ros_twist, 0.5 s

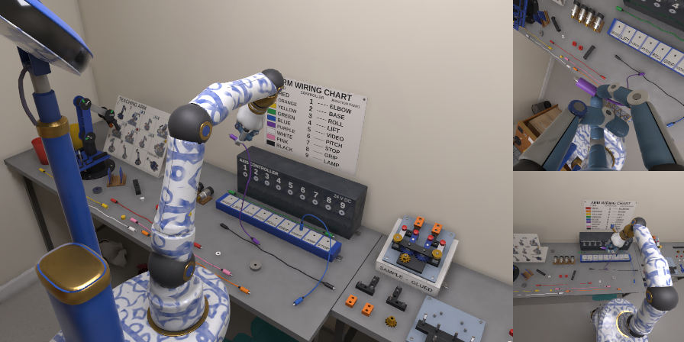R 502 158 1235, 3 48 -87, 0 -87 -49, 14, tips 0 28 102, 9 1 144, -8 2 144. Base. Camera -380 -597 1841, 67 52 -53, 62 -79 1

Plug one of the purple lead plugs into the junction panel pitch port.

twist: {linear: {x: 0.001, y: -0.002, z: 0.001}, angular: {x: 0.00, y: 0.00, z: 0.00}}
gripper: {position: 0.000}
thumb: {thumb_x: 0.000, thumb_y: 0.000, thumb_z: 0.000}
index: {index_x: 0.000, index_y: 0.000, index_z: 0.000}
middle: {middle_x: 0.000, middle_y: 0.000, middle_z: 0.000}
cmd_vel: {linear: {x: 0.000, y: 0.000}, angular: {z: 0.000}}
